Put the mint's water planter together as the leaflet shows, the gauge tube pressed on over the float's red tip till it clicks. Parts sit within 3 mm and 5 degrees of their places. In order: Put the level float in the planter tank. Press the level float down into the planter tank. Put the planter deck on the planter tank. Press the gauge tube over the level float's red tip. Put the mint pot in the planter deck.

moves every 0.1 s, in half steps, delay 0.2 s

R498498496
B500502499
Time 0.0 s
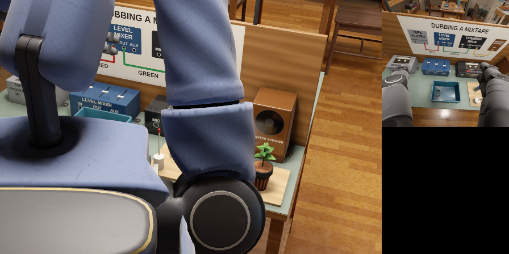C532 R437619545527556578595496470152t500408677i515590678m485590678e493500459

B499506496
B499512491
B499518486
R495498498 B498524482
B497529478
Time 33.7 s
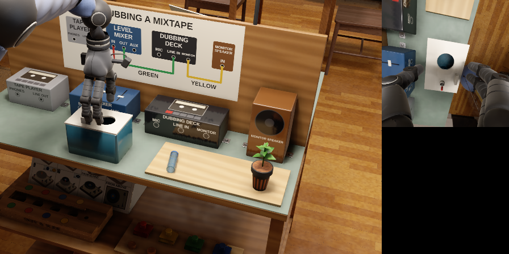C532 R449668548501600500487500401098t500440677i515559678m485561678e430563438

R540502482499464498500t500505500i500488500m500489500e513508491
R540504482501464497500t500508500i500488500m500488500e523518488
R540506482501464497500t500508500i500488500m500488500e519514488
R538506483499464498500t500509500i500488500m500488500e514512493
R538504486499464498500t500511500i500489500m500488500e523520493
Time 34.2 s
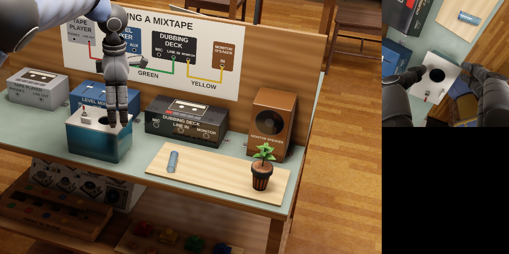C532 R462669543502600501522500402073t500447677i515542678m485544678e432564434

R538508486500464500500t500512500i500495500m500494500e523520493
R538508486500464500500t500512500i500496500m500494500e515514495
R536506487501464497500t500501499i500499500m500498499e521520494
R535508489501464497500t500508498i500492499m500491498e524524495
R537510488500464500500t500505500i500499500m500498500e516516501
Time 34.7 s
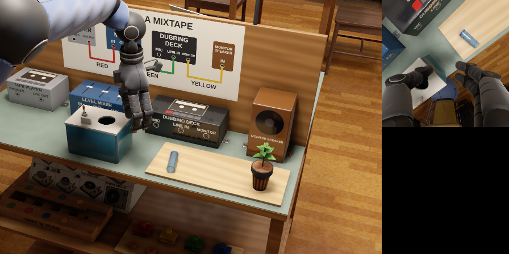C532 R472672539502600502554500416047t500462677i515532678m485532678e437568431

R535510489500464500500t500505500e517518503
R533508490499462498500i500501500m500500501e523526502
R533510490499462498500t500501500i500501500m500501500
R532510493500464500500i500501500m500501500
R530510494498464501500
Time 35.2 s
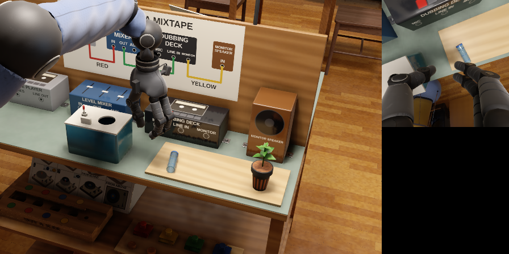C532 R483675536501600502580500440040t500467677i515530678m485529678e442572430

R531508496497464499500
R532510497499464498500
R531510496500464500500
R531510496498466501500
R526508498497468499500
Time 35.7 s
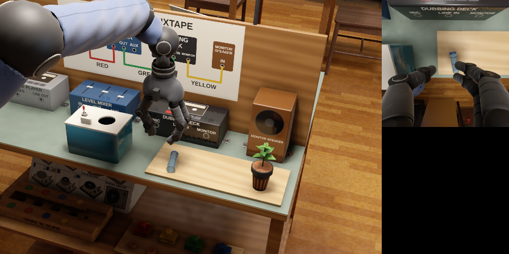C532 R492678535500600501596501471040t500468677i515530678m485530678e441573434

R521506501499474498500
R512502501499482498500
R509500500499488498500e493500517
hold
hold
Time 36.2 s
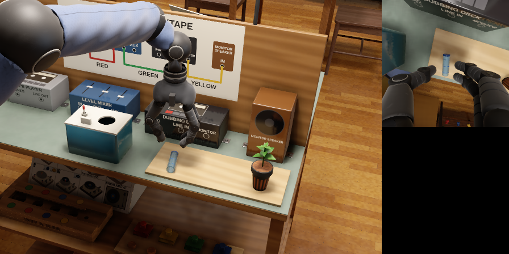C532 R498681534500600500600500493040t500468677i515530678m485530678e439572438

R496498500500500500500
hold
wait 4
R497504499t500502500i500499500m500498500
R496516497500502500500t500505499i500496499m500496499
R496530497t500502500i500499500m500498500
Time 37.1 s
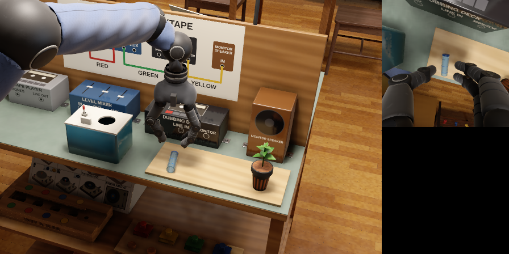C532 R498681534500600500600500494040t500468677i515530678m485530678e439572438

R496542497502502499500t500499500m500501500
R496548496502502499500t500498501
R497548495
R497538499
R496526500
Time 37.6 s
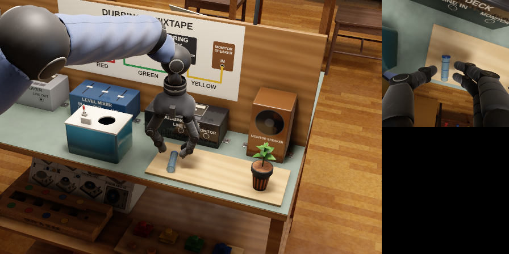C532 R498692533500600500600500492038t500469677i515529678m485529678e444578437

R496514500
R497506499
hold
Rt500509500i500492500m500492500
R498502501499502498500t500513500i500489500m500488500
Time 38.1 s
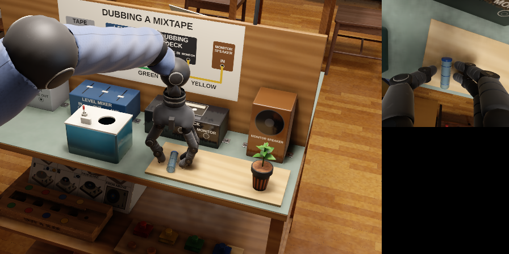C532 R498697533500600500600500492038t500469677i515529678m485530678e445579436

Ri500488500m500488500
R502504499499500498500t500507499i500497500m500497500
Rt500510496i500495498m500495498
Rt500517493i500491496m500490496
Rt500522491i500486495m500486495
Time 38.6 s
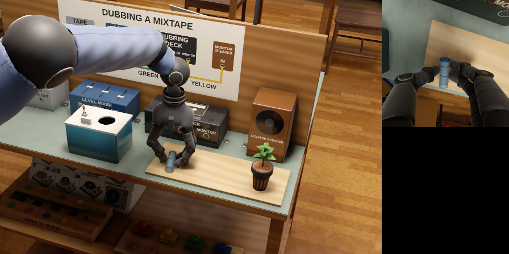C532 R498697534499600500600501492021t500476677i515519678m485519678e445580437

Rt500520492
Rm500487495
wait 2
R499496498
R499488498
R497476499501498497500
R494464501504498498500
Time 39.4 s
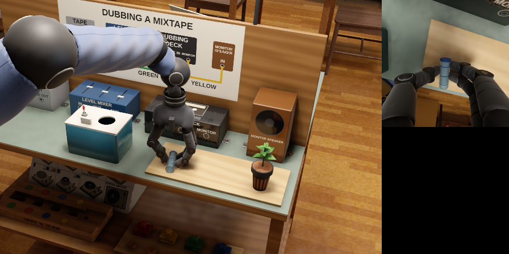C532 R498697533500600500600500491017t500478676i515518677m485518677e445579437

R487460502509494500500
R481460503515488499500
R476468501521482498500
R471470501527478500500
R469470504529476504500
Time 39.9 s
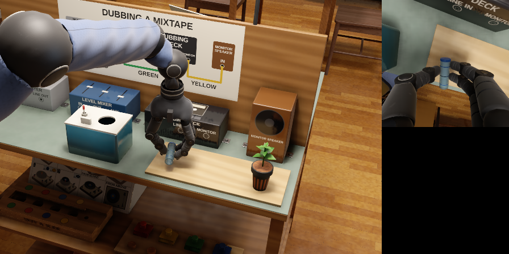C532 R495689534501600509600499498017t500478676i515518677m485518677e446575425

R467472505530476505500e525514411
R465474506530474505500e512502420
R464472504530474507500e501494430
R462470505530474510500e498494438
R465472506530474510500e500498446
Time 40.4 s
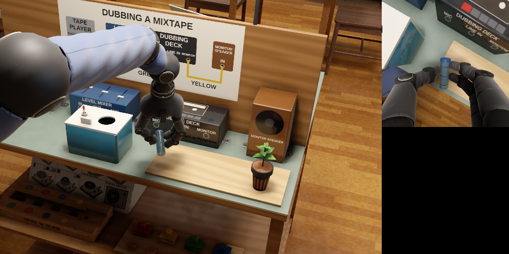C532 R488683535495595531598499519017t500478676i515518677m485518677e449575406

R465472506530476510500e505504453
R462472508529476513500e511512459
R462472508530474514500e518522464
R458472510529474517500e525532470
R456472511527476518500e533544472
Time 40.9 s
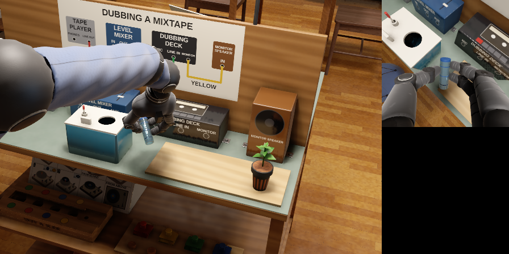C532 R478675538478583551591499541017t500478676i515518677m485518677e447572393

R453472514527476518500e540556473
R450474516528476520500e547570477
R446472518527476522500
R440472519525478523500
R436472521525480523500
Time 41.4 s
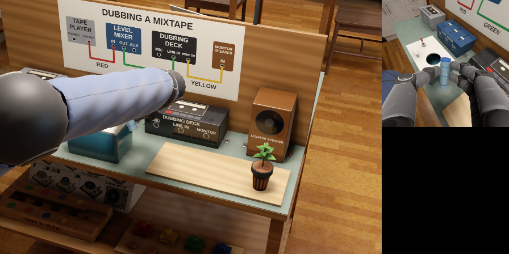C532 R464667542451561562578500562017t500478676i515518677m485518677e456586385

R429472524526480525500t500518493i500486494
R423472525525482528500
R426474526522486527500
R434476524520488521500
R449482519515492517500
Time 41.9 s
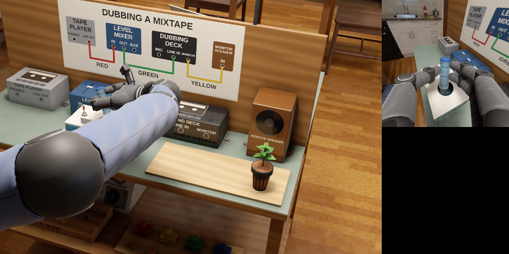C532 R445659548430535562566500575017t500478676i515518677m485518677e467606385

R465490511511496513500
R482496504
R492498502
hold
hold
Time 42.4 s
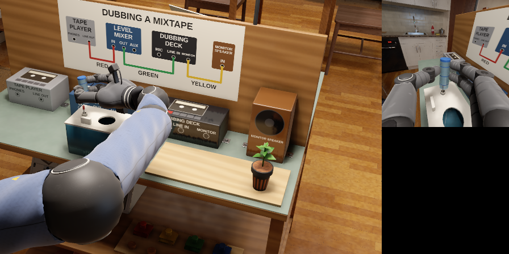C532 R436656551424521561562500578017t500478676i515518677m485518677e470613386

hold
hold
hold
R495500503
R489504505497500499500
R487510509
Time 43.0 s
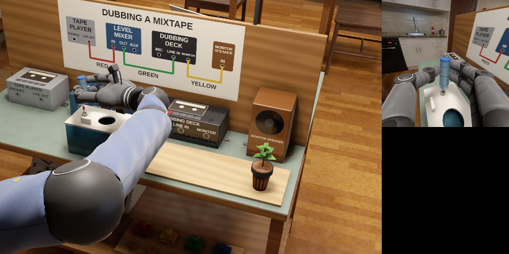C532 R436656551423521561562500578017t500478676i515518677m485518677e471614387

R485514510496500497500
R487518509496500497500
R487518506
R493522504499500498500
R495520503
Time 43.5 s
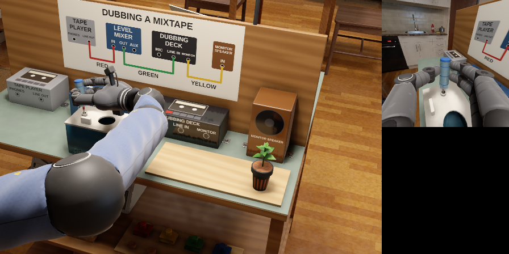C532 R433661554424523560562501578017t500478676i515518677m485518677e471613390

R496514500
R496510500
R496508500
R498508501
R499504498e502504504
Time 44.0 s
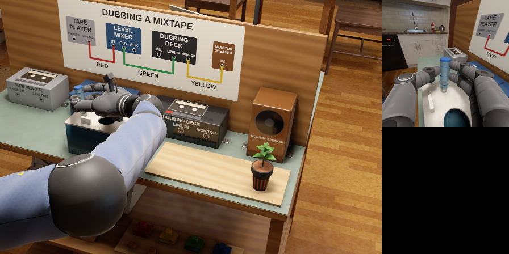C532 R432665554424524560562501578017t500478676i515518677m485518677e471614391

R501500497e501502502
R500500496
R501500493501500502500
R506502495507500510500
R512506496513500518500
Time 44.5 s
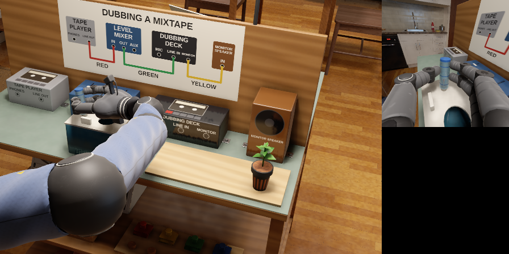C532 R433666553424523560562501578017t500478676i515518677m485519677e471614390

R511506495519500524500
R505504493520500526500
R500504496513500518500
R496504500
R494500501
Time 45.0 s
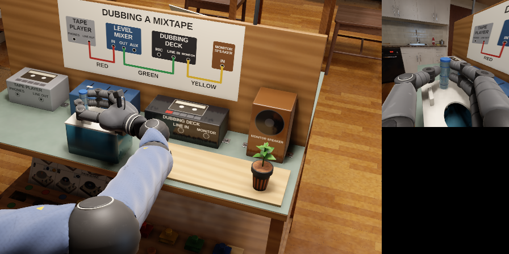C532 R435667552421502562562502579017t500478676i515518677m485518677e476632388

hold
hold
hold
R497502499
R497504499
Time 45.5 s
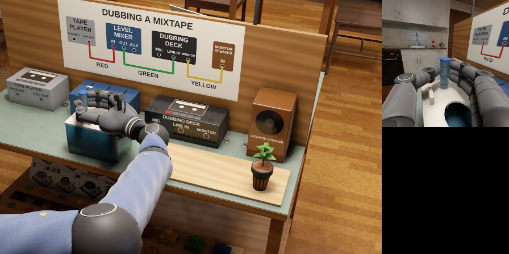C532 R435668552421500562562502579017t500478676i515518677m485518677e477636388

R496508502
R496510502m500486494
R498512501
R497516499
R497518499
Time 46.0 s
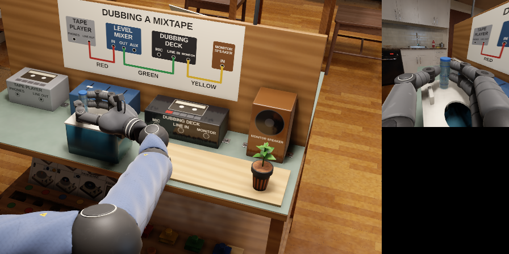C532 R435668552421499562562501579017t500478676i515518677m485518677e477636389

R498522501t500519492i500487495m500487495
R498524501
hold
R498510501
R498502501
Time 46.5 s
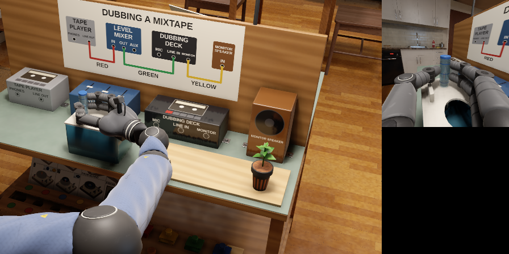C532 R435670552421499562562501579017t500478676i515518677m485518677e477637389

R498498501
R498494501
R497492499
R497490499
hold
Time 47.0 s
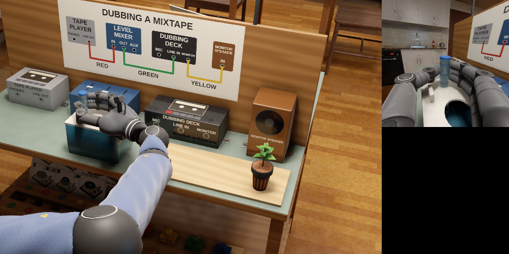C532 R435669552421500562562502579017t500478676i515518677m485519677e477637388

R496494500
hold
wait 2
R496500502
hold
R497500499
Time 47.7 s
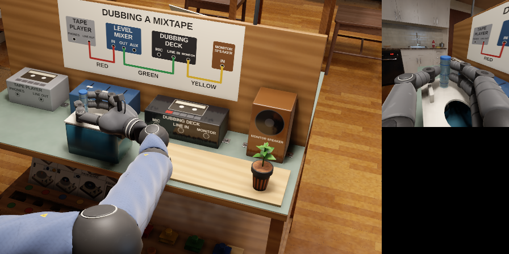C532 R435668552421500562562502579017t500479676i515518677m485519677e477636388

R497500499
Rt500514495i500490497m500490497
Rt500505498i500497499m500497499
Rt500499500i500501500m500501500
Rt500498500i500502500m500502500
Rt500497500i500503500m500503500
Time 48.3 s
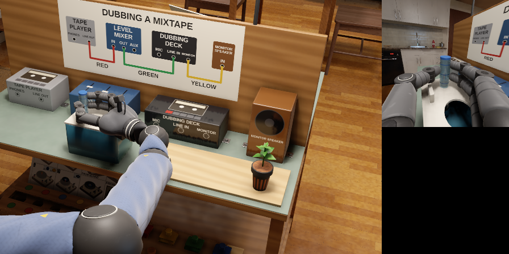C532 R435669552421500562562502579021t500476676i515520677m485520677e477636388

Rt500496500i500504500m500504500
Rt500495500i500506500m500505500
Rt500497500m500505500
hold
Ri500502501
Rm500501501
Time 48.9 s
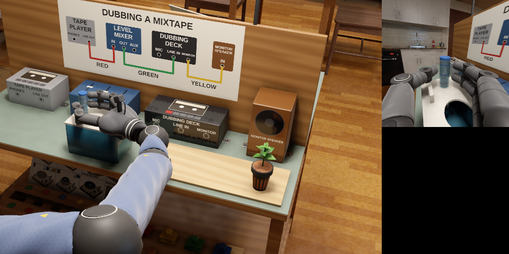C532 R435669552421500562562502579032t500471676i515526677m485527677e477636388

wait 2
R504496496
R514494488
R527488478501502497500
R539484471498506496500t500496500i500504500m500504500e496492466
R553482467497512495500t500487500i500512500m500512500e493480454
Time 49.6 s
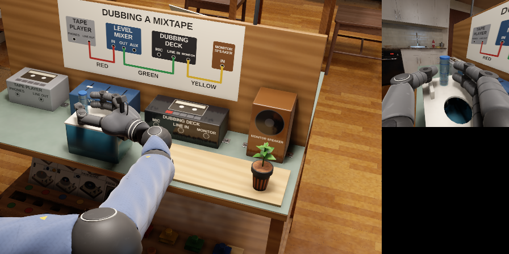C532 R439668549422500562562501578033t500472676i515527678m485528678e477636385

R563484464496516491500t500480500i500520500m500520500
R567484464492522488500t500482500i500518500m500518500
R571484467491530487500
R570482470490532485500
R572484469488532486500
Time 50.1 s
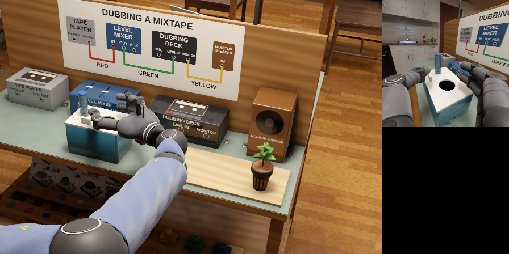C532 R457664540435509575576499565074t500451677i515547678m485547679e472627369

R572486469487532487500e470454439
R575486467486534485500e468452445
R573484468487534487500e469456451
R573484468485534487500
R573486468483534488500
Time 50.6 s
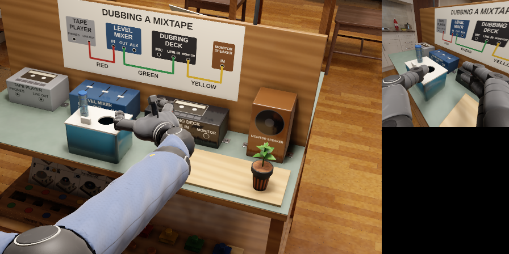C532 R479661531463524590592495540077t500450677i515549678m485549678e464615353

R575488467484534490500
R575490467485534492500e482488469
R576492469483534493500e490502471
R576494469481534494500e495504480
R578494468481534494500e497508486
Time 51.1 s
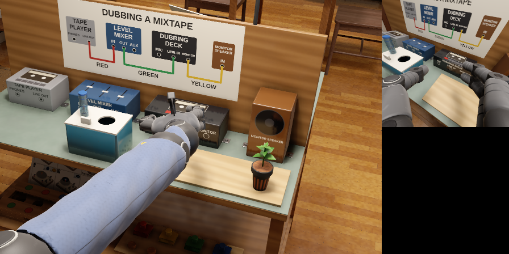C532 R499659523491537592599491513077t500449677i515549678m485549678e459609344

R578496468482534496500e496498497
R578498468483536497500
R577500470483536497500
R580504471481534498500e507492523
R582510472482534500500
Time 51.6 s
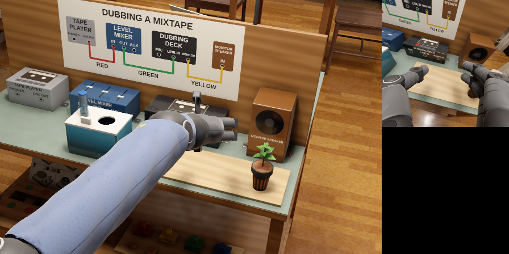C532 R524660513523552582597488481077t500449677i515549678m485549678e457606342

R580516471483536502500
R571512476485532501500
R560510481487526502500
R541508488491520500500
R525504492496514500500
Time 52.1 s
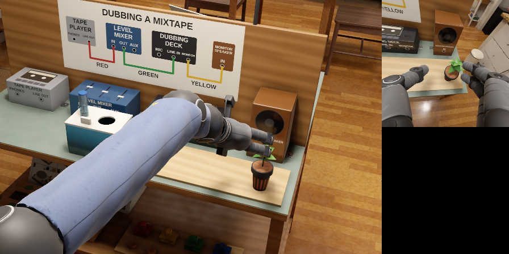C532 R544664505542562566589485458077t500449677i515549678m485549678e458604349

R510500497497506499500
hold
hold
hold
hold
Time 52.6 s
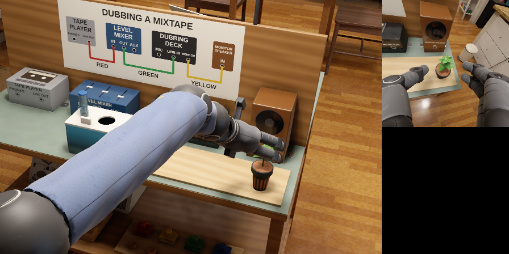C532 R550666503547564561586484451077t500449677i515549678m485549678e459602354

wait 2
R500504504
R502512508
R506522513
R511530517500502500500
R513538522
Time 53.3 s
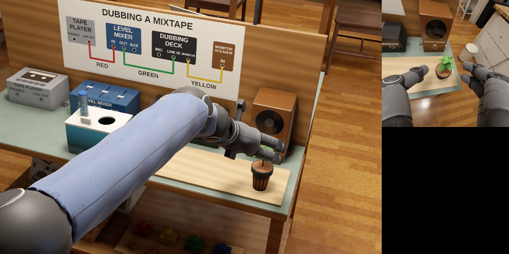C532 R551668505547564561586484451077t500449677i515549678m485549678e460602355

R513542525t500503500i500497500m500497500e518518531
R511540521500500500500i500498500e516518528
R509532518t500503500i500497500e513518522
R508522512t500504500i500497500m500497500e511516517
R504514509t500501500i500499500m500499500
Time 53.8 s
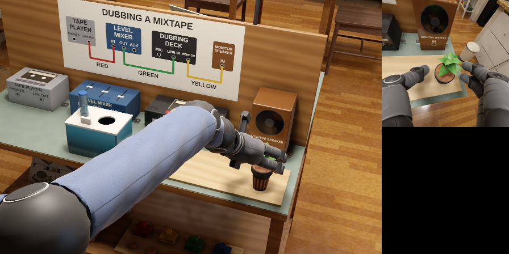C532 R555680511547565560585485450072t500452677i515547678m485547679e464606363

R501508506i500499500
R500502504
hold
hold
R496496500t500504500i500496500m500496500
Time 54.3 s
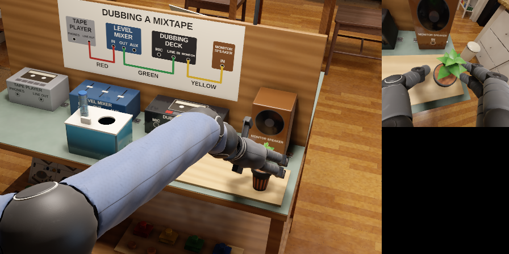C532 R557683512547565560585484450070t500453677i515546678m485546679e465607365

Rt500512500i500488500m500488500
Rt500512500i500488500m500488500
Rt500502499i500498499m500498499
Rt500503499i500498499m500497499
Rt500506498i500497498m500494498
Rt500511498i500492498m500491498
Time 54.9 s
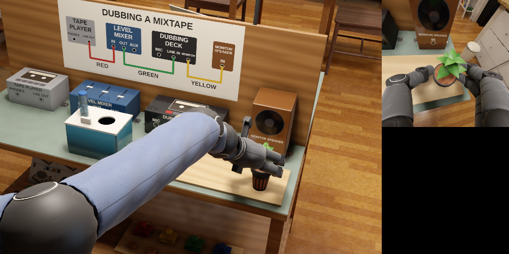C532 R556683512547565560585484450053t500461676i515536678m485538678e465607365

Ri500493499
Rm500490499
Ri500497500m500489498
Rt500509498
hold
hold
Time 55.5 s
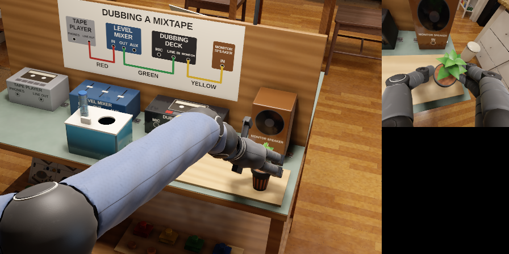C532 R556683512547565560585484450047t500464676i515530677m485537678e465607365

hold
R498494501
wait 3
R496490500
R494484501
R484476504500502500500
R470470508500506500500
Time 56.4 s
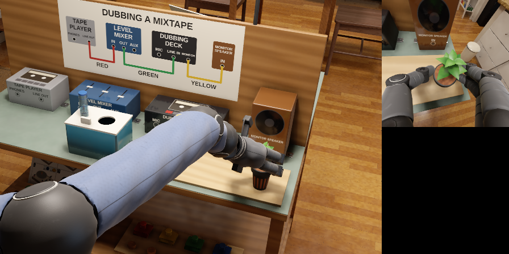C532 R556682512547565560585484450047t500464676i515530677m485537678e465607365

R450464516500512500500e500496504
R430464521498518501500e501496511
R412466526498522501500e494474528
R400466532498526501500
R396466534498526501500
